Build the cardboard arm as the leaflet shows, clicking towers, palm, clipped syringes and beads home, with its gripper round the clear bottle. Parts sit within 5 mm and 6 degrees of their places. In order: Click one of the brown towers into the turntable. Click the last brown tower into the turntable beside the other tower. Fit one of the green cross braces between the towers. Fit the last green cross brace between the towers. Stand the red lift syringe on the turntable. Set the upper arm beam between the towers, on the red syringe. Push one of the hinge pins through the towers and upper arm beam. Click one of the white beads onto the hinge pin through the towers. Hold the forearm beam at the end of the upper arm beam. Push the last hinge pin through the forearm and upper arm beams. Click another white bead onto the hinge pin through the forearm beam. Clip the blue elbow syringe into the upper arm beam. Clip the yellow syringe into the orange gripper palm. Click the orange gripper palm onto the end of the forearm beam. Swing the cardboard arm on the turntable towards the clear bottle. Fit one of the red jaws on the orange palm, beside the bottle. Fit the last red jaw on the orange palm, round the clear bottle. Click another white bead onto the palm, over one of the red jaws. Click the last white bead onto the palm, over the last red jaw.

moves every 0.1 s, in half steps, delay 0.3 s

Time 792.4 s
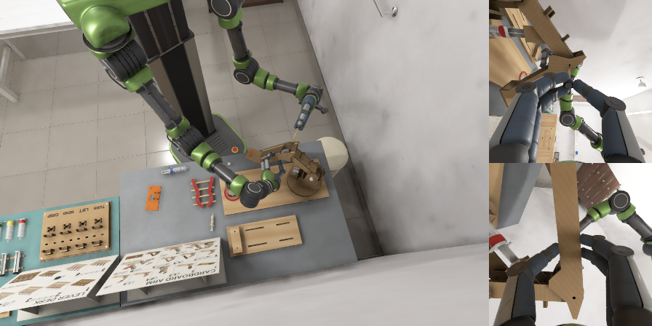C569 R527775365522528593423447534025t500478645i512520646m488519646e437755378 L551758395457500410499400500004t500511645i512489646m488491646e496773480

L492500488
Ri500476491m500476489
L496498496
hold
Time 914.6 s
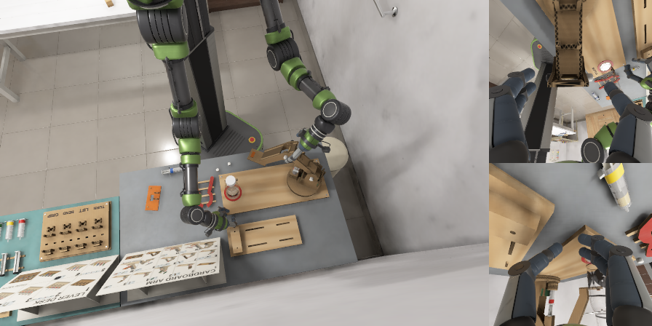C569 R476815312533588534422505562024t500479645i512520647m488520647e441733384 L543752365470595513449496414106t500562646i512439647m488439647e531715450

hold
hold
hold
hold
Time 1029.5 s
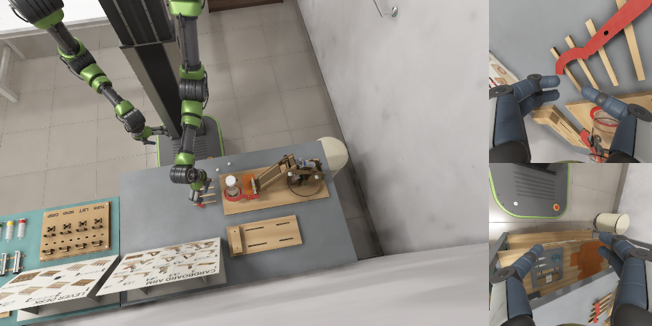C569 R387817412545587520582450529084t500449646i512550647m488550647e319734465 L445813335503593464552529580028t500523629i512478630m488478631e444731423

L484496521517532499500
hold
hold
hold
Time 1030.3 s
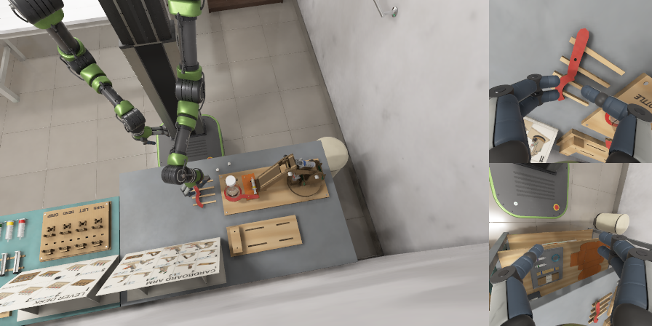C569 R387817412545587520582450529084t500449646i512550647m488550647e319734465 L438812343495599486583512555028t500523629i512478630m488478631e442730422

L488496516511520499500
hold
hold
hold
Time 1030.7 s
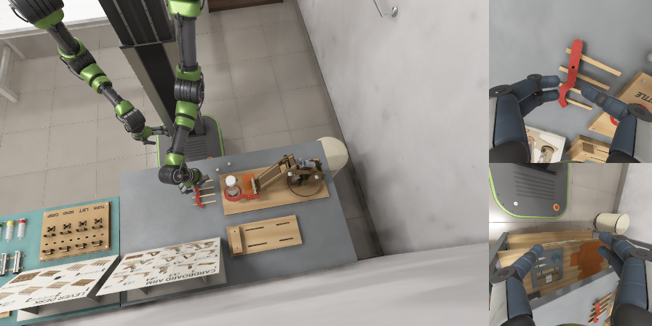C569 R387817412545587520582450529084t500449646i512550647m488550647e319734465 L436812346494600496590507542028t500523629i512478630m488478631e440730421

hold
hold
L503530503
L504558504500498500500
L504566504
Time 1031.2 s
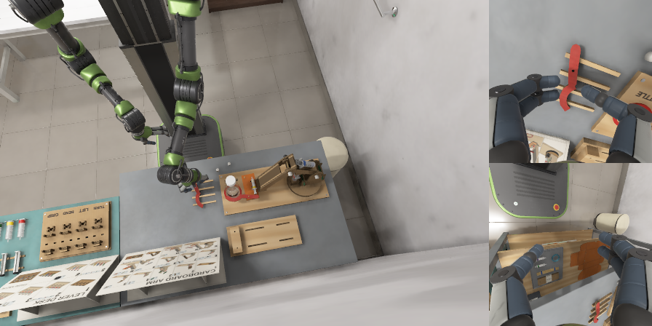C569 R387817412545587520582450529084t500449646i512550647m488550647e319734465 L435812346494600498591506541028t500523629i512478630m488478631e440730421

L501550501
L499528501
L499512501499500499500
hold
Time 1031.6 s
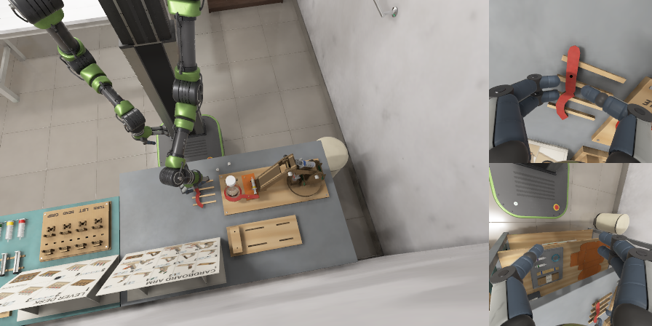C569 R387817412545587520582450529084t500449646i512550647m488550647e319734465 L436820347494600498591506541028t500523629i512478630m488478631e439728417

hold
hold
hold
hold
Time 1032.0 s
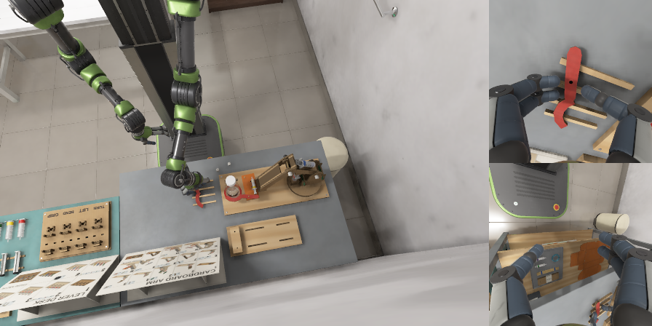C569 R387817412545587520582450529084t500449646i512550647m488550647e319734465 L436823346495600497591506541028t500523629i512478630m488478631e439727416

Lt500495500i500505500m500506499
hold
Lt500495500
Lt500495500i500505500m500505500
Lt500495500i500505500m500505500
Lt500495500i500505500m500505500
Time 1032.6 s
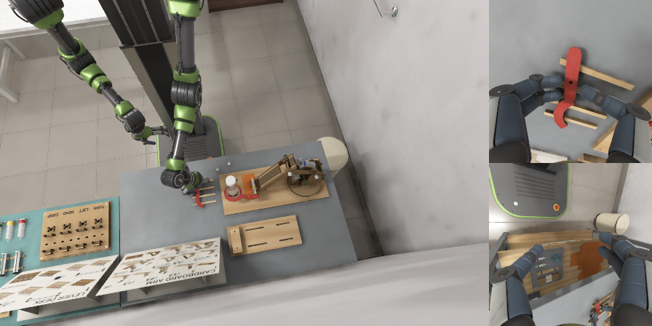C569 R387817412545587520582450529084t500449646i512550647m488550647e319734465 L436823346495600497591506541020t500519629i512482630m488482631e439727416

Lt500495500i500505500m500505500
Lt500498500i500505500m500505500
Lt500499499i500501499m500501499
Lt500497498i500502498m500502498
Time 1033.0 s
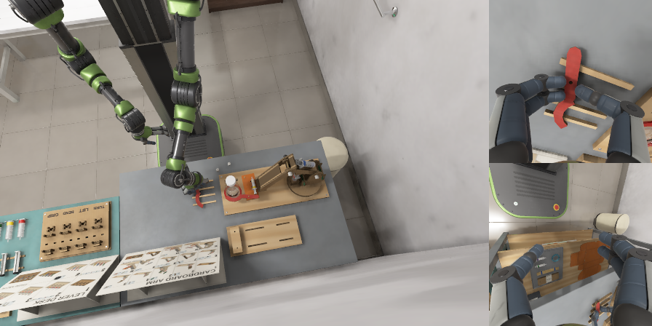C569 R387817412545587520582450529084t500449646i512550647m488550647e319734465 L436823346495600497591506541010t500514629i512487631m488487631e439727416

Lt500495497i500503497m500503497
Lt500497498i500502498m500502498
Lt500497498i500503498m500503498
Lt500496498m500504498
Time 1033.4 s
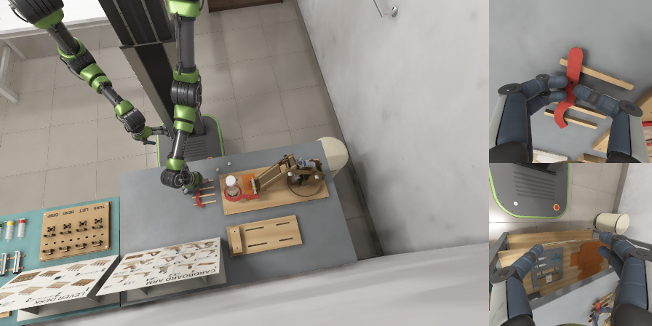C569 R387817412545587520582450529084t500449646i512550647m488550647e319734465 L436823346495600497591506541008t500512629i512487631m488488631e439727416

hold
hold
L500486503
L496470499499502501500
L477452487493514505500
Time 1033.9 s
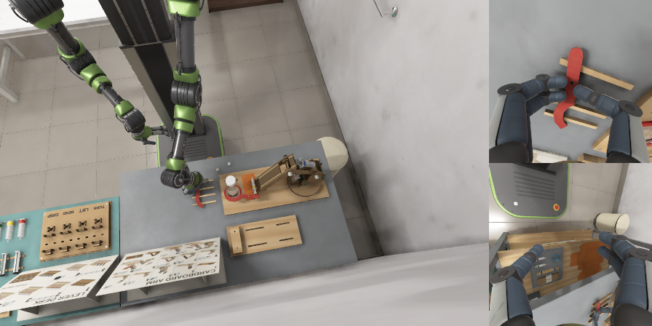C569 R387817412545587520582450529084t500449646i512550647m488550647e319734465 L436823346495600497591506541008t500512628i512487630m488488630e439727416

L453438474486528509500
L437430465482538511500
L429428460481542512500
L426428460479544514500
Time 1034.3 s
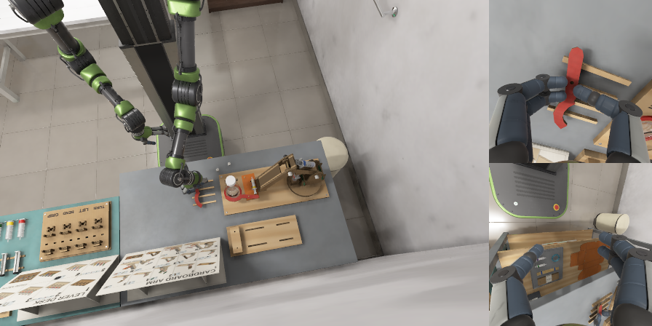C569 R387817412545587520582450529084t500449646i512550647m488550647e319734465 L433818345493600495592508537008t500512629i512487630m488488630e439729420

L424430458479544514500
L426430457478544515500
L426430457478544515500
L426428457478544515500
